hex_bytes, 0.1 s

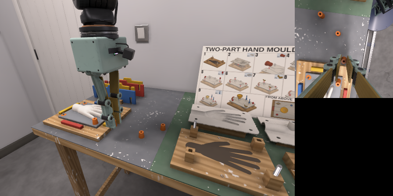R -115 236 369, 0 100 0, -40 1 -92, 17. Camera 308, -1 41 91, 100 2 0

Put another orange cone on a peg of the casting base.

6B27F779B800800800FFF
